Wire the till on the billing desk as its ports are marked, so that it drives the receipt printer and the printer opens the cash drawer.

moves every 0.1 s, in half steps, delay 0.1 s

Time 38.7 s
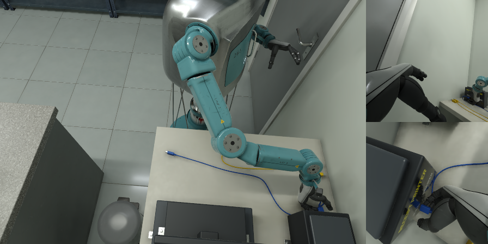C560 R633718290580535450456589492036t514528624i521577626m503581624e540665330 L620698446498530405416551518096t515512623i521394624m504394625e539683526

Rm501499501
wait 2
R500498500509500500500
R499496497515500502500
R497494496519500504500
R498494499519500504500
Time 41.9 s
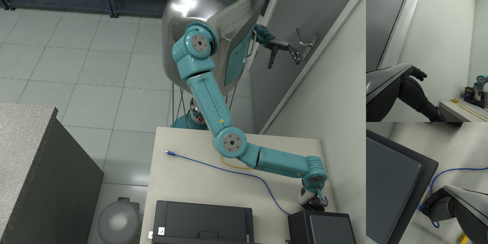C560 R633717290579543456454589505001t520556619i521573628m503570627e541662329 L620698446498530405416551517096t515512623i521394624m504394625e539683526

R509502489498522499500
R505502487498504499500
R499502486498486499500
R495502484498476499500
R495502484498478499500
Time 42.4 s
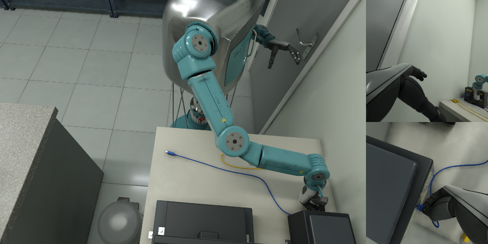C560 R633717289580543458454589504001t520556619i521574628m503570627e541662329 L620698446498530405416551517096t515512623i521394624m504394625e539683526

R501502487498494499500
R504502489499514502500
R507502488499524502500
R507502488498522499500
R503502486498504499500
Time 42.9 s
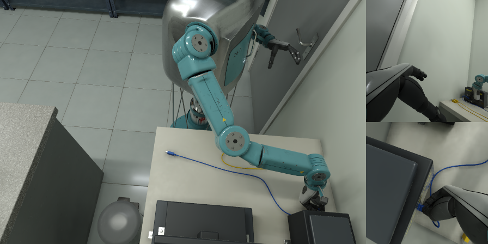C560 R633717289576543451455589508001t520556619i521574628m503570627e543662330 L620698446498530405416551517096t515512623i521394624m504394625e539683526

R499502486498486499500
R495502484498476499500
R495502484498478499500
R499502486497494501500
R502502488499512502500
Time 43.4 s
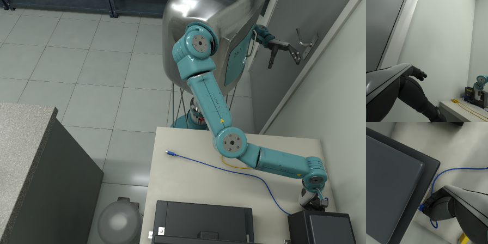C560 R633717289581543461454589502001t520556619i521574628m503570627e541662329 L620698446498530405416551517096t515512623i521394624m504394625e539683526

hold
R501502487498506499500
R501502487498502499500
hold
hold
R500502496
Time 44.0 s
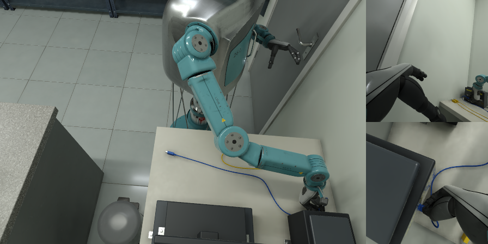C560 R633717289579543456454589505001t519556619i521574628m503570627e542662330 L620698446498530405416551517096t515512623i521394624m504394625e539683526

R501502503
R500502504
R501502503
hold
hold
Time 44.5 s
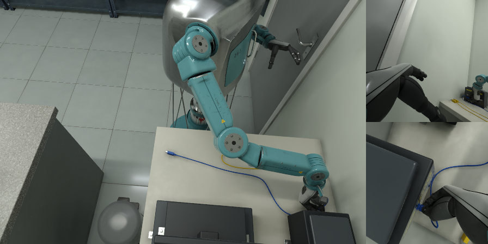C560 R633717290578543455454589505001t521556619i521573628m503570627e542662329 L620698446498530405416551518096t515512623i521394624m504394625e539683526

Rt497494503i500500499m500508501
Rt495478505i499509498m500514500
Rt496480504i498509498
Rt497481502i498509498m500510499
Rt498489501i500500498m500501499
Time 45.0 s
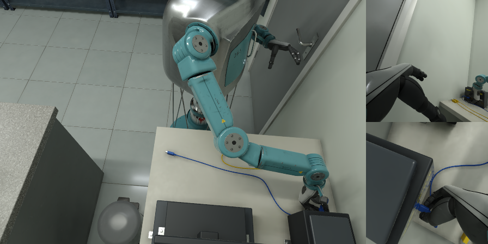C560 R633718290579543456454589505031t517537623i520582626m503583627e542662330 L620698446498530405416551518096t515512623i521394624m504394625e539683526

Rt499494501i501495499m501497499
Rm501496499
Ri501496500
Rm500499499
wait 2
R477496508t499486500m500497500
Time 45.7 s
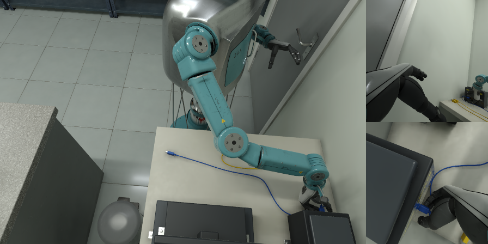C560 R633717290579543456454589505032t516531624i521577625m504580625e542662330 L620698446498530405416551518096t515512623i521394624m504394625e539683526

R458486518
R452458524
R460430530
R469416540
R476412546
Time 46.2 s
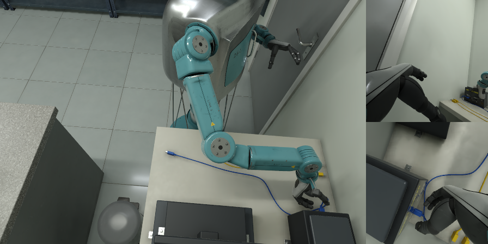C560 R623707296579543455454589505045t515517625i521576625m504577625e528659323 L620698446498530405416551518096t515512623i521394624m504394625e539683526

R478416556
R477430558
R486458538
R497484514
hold
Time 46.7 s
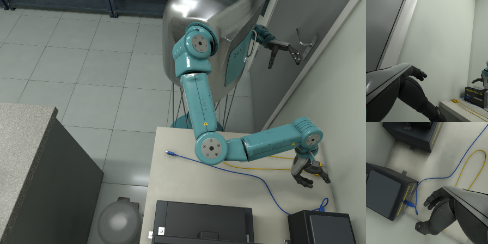C560 R618690308579543455454589505045t515517625i521576625m504577625e525655320 L620698446498530405416551518096t515512623i521394624m504394625e539683526

hold
B499501500
B495508500
B488521499
B481534499
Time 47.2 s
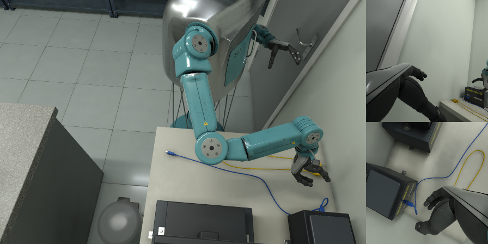C560 R618691310579543456454589505045t515517625i521576625m504577625e525655325 L620698448498531405416551518096t515512623i521394624m504394625e539683530

B476542499
B475544499
B477540499
B483530500
B490517500
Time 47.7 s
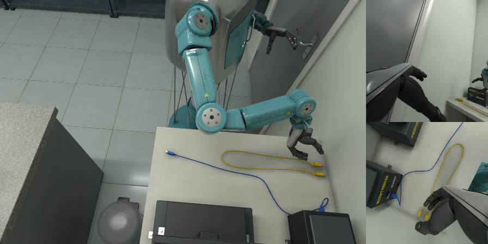C560 R620690336578543455454589505045t515517625i521576625m504577625e527655350 L622698474498530405416551518096t515512623i521394624m504394625e541683555

hold
hold
hold
hold
hold
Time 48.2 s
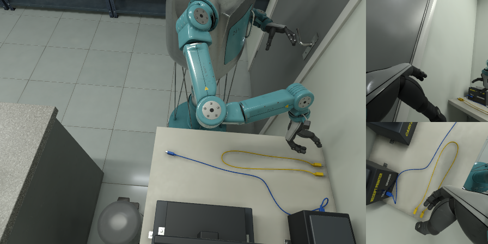C560 R620690338578543455454589505045t515517625i521576625m504577625e527655351 L622698476498530405416551518096t515512623i521394624m504394625e542683557

hold
hold
hold
hold
hold
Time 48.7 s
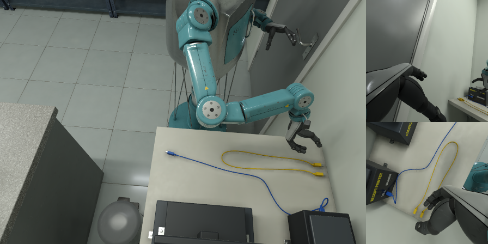C560 R620690339578543455454589505045t515517625i521576625m504577625e527655351 L622698477498530405416551518096t515512623i521394624m504394625e542683557

R500510500e501508498 L500510500e489514478
R500528500e500522496 L500526500e480536454
R501544498e501536494 L501542498e479550447
R501550498e501542494 L501548498e485550453
R500546500e501542494 L500548500e490546460
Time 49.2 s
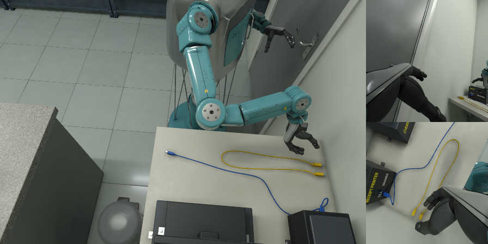C560 R620697339578543455454589505045t515517625i521576625m504577625e527662350 L622705477498530405416551518096t515512623i521394624m504394625e538692547

R500536500e501538494 L499540502e492542470
R500522500e502526492 L500524500e492532477
R500506500 L500506500e494516485
hold
hold
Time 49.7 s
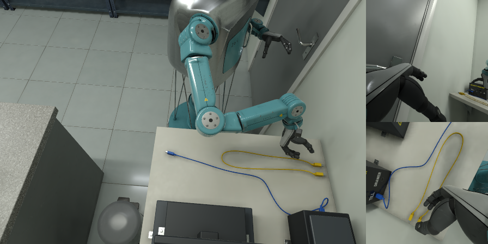C560 R620703339579543455454589505045t515517625i521576625m504577625e527668349 L622712477498530405416551518096t515512623i521394624m504394625e536699541

hold
hold
Re500510504
Re503534515
Re505552524
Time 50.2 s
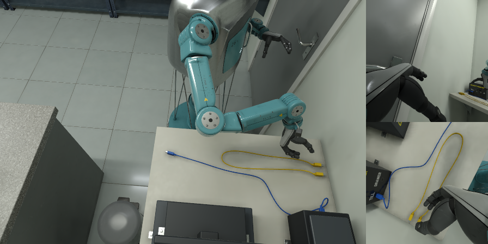C560 R620703339579543455454589505045t515517625i521576625m504577625e527671350 L622712477498530405416551518096t515512623i521394624m504394625e536698541

Re508558530
Re511558534
Re515558538
Re518558542
Re522554547
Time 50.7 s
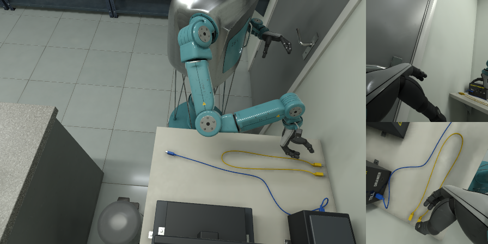C560 R620704339579543456454589505045t515517625i521576625m504577625e530686360 L622712477498530405416551518096t515512623i521394624m504394625e536699541

Re524550550
Re527548554
Re527538550
hold
hold
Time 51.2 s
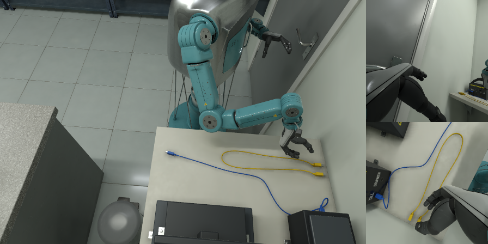C560 R620704339579543456454589505045t515517625i521576625m504577625e536696371 L622712477498530405416551518096t515512623i521394624m504394625e536699541

hold
R499502497505514496500t501504500i500498500m500497500e500496496
R501502494510528490500t501506500i500492500m500492500e500490488
R502502492512534486500i500490500m500490500e498486483
R501502489512536486500t500505500i500496500m500495500e498484483
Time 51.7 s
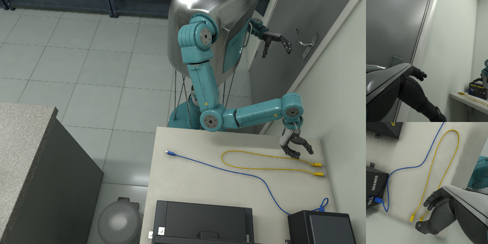C560 R620704338574542447460590515036t515521625i521572625m504572625e536695369 L622712477498530405416551518096t515512623i521394624m504394625e536699541

R500502491511536488500t500504500i500496500m500496500
R499502493510534487500t500504500
R498502495510534487500i500498500
R498502495511534488500t501512497i499492498m500495498
R500502496512534486500t500503500i500499500m500499500
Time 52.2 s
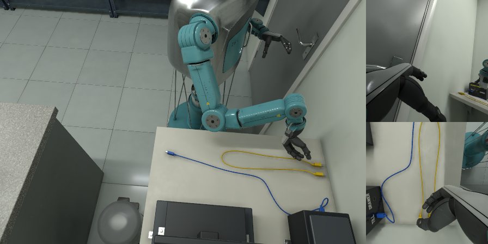C560 R619704335557540428481591536023t516528624i521565625m504566625e539695371 L622712477498530405416551518096t515512623i521394624m504394625e536699541

R500504496511534485500t499500500i500501500
R498504495510534487500m500502501
R498502495510534487500
R499502497511534485500
R499504497511534485500t500499500
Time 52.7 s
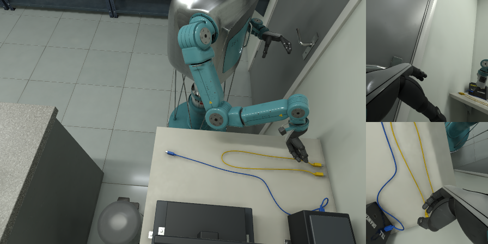C560 R618705333537542417507588547023t515528624i521566625m504566625e543696375 L622712477498530405416551518096t515512623i521394624m504394625e536699541

R501504498511534485500
R501504498511534485500
R501504498509534484500
R500504500508534486500
R500504500511532485500e507498504
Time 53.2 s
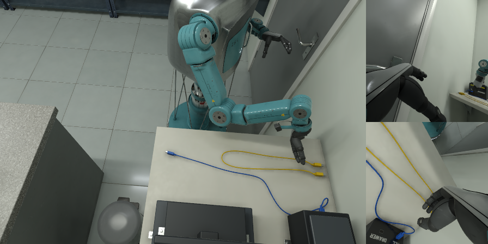C560 R617706332518546413532581549023t515527624i521566625m504566625e547697380 L622712477498530405416551518096t515512623i521394624m504394625e536699541

R502504501511532485500
R503504499509534484500e503496495
R502504501509534484500
R500504500509534484500e504496497
R503504502510532483500e503494495
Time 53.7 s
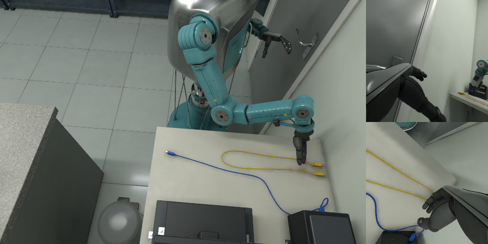C560 R617708332497552415557571542023t515527624i521566625m504566625e548696379 L622712477498530405416551518096t515512623i521394624m504394625e536699541

R504504500510532483500
R503504502509532484500e505496498
R505502503509534484500e503494495
R504502500510534483500
R506504501508532482500e502494497
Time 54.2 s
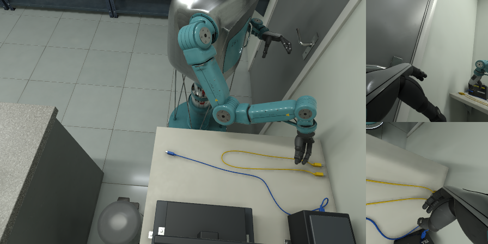C560 R617709333481561423578557526023t515527624i521566625m504566625e550695379 L622712477498530405416551518096t515512623i521394624m504394625e536699541

R508504502508532482500
R506504501508532482500e504496497
R508504502510532483500e502494492
R507502499508532482500e505496496
R508502502508532482500e505496498
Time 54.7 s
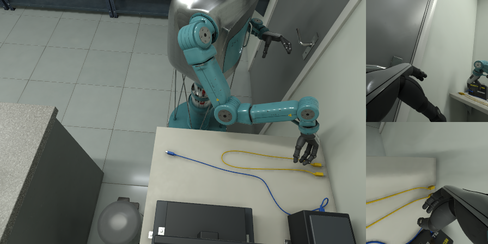C560 R619710334470571436591542504023t515527624i521566625m504566625e551694378 L622712477498530405416551518096t515512623i521394624m504394625e536699541

R508502502508532482500e504494497
R509500500508532482500e504494500
R512502500509532480500e503494495
R512502500509532480500e504496497
R510500499508532482500e504498500
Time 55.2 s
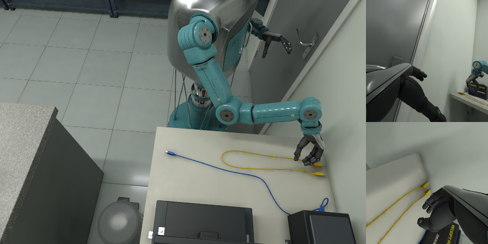C560 R621711335467581452594526478023t515527624i521566625m504566625e552692377 L622712477498530405416551518096t515512623i521394624m504394625e536699541

R512500500506532481500e503494495
R512500500507530479500e504496497
R513500498507530479500e503496499
R513500498507532479500e502494497
R514498496507532479500e504494497
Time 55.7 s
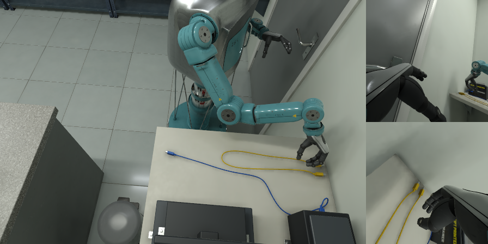C560 R625712335471590468587511453023t515527624i521566625m504566625e553691377 L622712477498530405416551518096t515512623i521394624m504394625e536698541

R514498496507530479500e503494495
R514498496507530479500e504496497
R514498496507530479500e507498504
R514498496507530479500e506496501
R515496494506530478500e503494495
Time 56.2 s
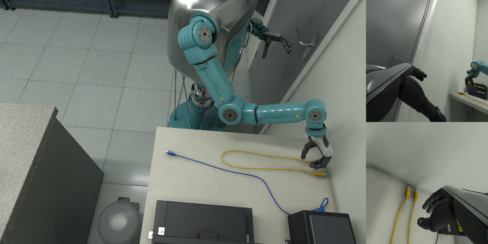C560 R629711335482597481571500430023t515527624i521566625m504566625e554690377 L622712477498530405416551518096t515512623i521394624m504394625e536699541

R514496492506532478500e504496497
R514496492508530477500e502494497
R513494493508530477500e502494497
R512494491506530478500e502496497
R514496492506530478500e500494496
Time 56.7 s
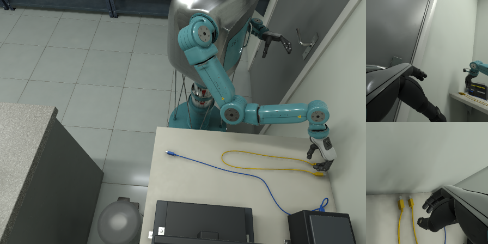C560 R633710333498600491547493412023t515527624i521566625m504566625e555688376 L622712477498530405416551518096t515512623i521394624m504394625e536699541

R514494492507530476500e503496499
R513492489507530476500e504498505
R511492488505528475500e503496499
R511492488505528475500e500494496
R511492488507528476500
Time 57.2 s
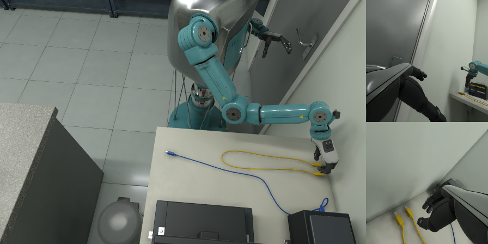C560 R637708330519598494520490402023t515527624i521566625m504566625e556687375 L622712477498530405416551518096t515512623i521394624m504394625e536698541

R511492488507530476500e506496501
R510492487505528475500e502496497
R507492488504526477500e501498498
R505494491503516486500
R504498497501506494500
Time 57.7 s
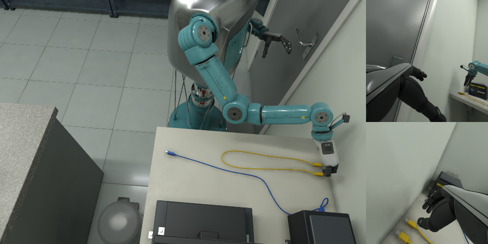C560 R640706327538592492493494400023t515527624i521566625m504566625e557686375 L622712477498530405416551518096t515512623i521394624m504394625e536699541

hold
R500500500500500500500
hold
hold
R507532499
R513564498
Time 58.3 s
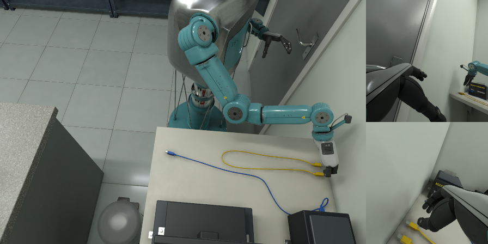C560 R641706327539592492492495400023t515527624i521566625m504566625e557686376 L622712477498530405416551518096t515512623i521394624m504394625e536699541

R515580497
R515574497
R508562498
R503546499
R500526500
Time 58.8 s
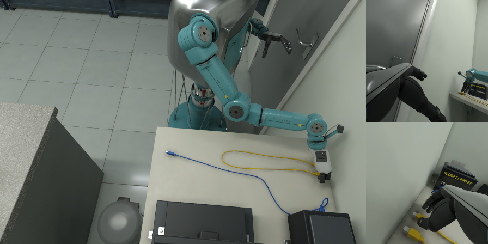C560 R644725326538592492492495400023t515527624i521566625m504566625e558688380 L622712477498530405416551518096t515512623i521394624m504394625e536699541

R500510500
R500502500
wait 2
Rt500505500i500497500m500495500
hold
Ri500497500m500495500
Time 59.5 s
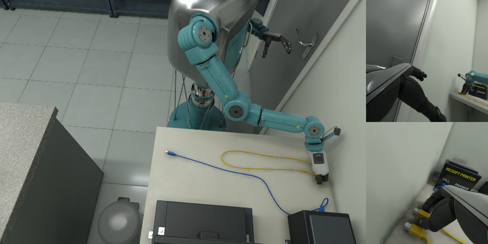C560 R644727326539592492492495400020t515529624i521565625m504564625e558689380 L622712477498530405416551518096t515512623i521394624m504394625e536699541

Rt500504500i500497500m500495500
Rt500504500i500497500m500495500
Ri500497500m500495500
Rt500499500i500496500m500499500
Rm500501500
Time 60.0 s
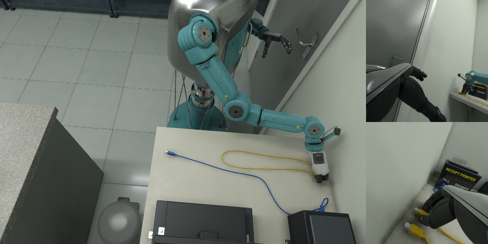C560 R644727326539592492492494400011t515534625i521561625m504558626e558689380 L622712477498530405416551518096t515512623i521394624m504394625e536699541

Rt500501499i500501500m500499499
Rt501510498i500498499m500497499
Rt501517495i499493497m500494498
Rt502520493i499488496m500493497
Rm500492497
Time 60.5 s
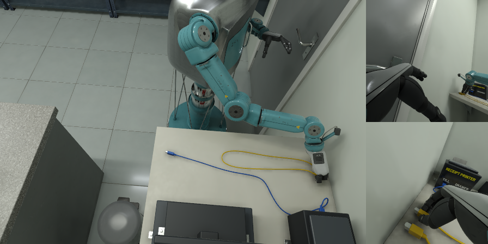C560 R644727326539592492492495400008t516536624i521560625m504558625e558689380 L622712477498530405416551518096t515512623i521394624m504394625e536699541

hold
Rt501517494
hold
hold
hold
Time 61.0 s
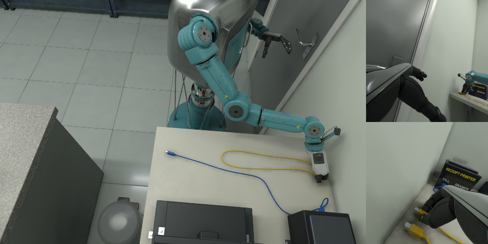C560 R644727326539592492492495400007t516536624i521559625m504557625e558689380 L622712477498530405416551518096t515512623i521394624m504394625e536699541

R500486500
R500468500
R500448500t500512496i500493497m501495498
R500442500
R502460501
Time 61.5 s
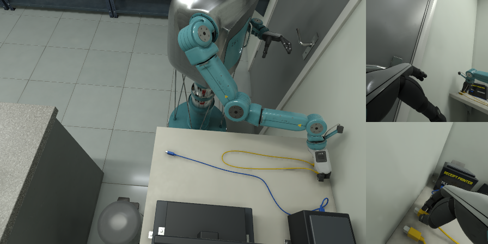C560 R644719326539592492492495400008t515536624i521559625m504558625e559687378 L622712477498530405416551518096t515512623i521394624m504394625e536699541

hold
hold
hold
Rt502515496i500505500m500505500
Rt502516495i499505500
Ri499505499m501505499
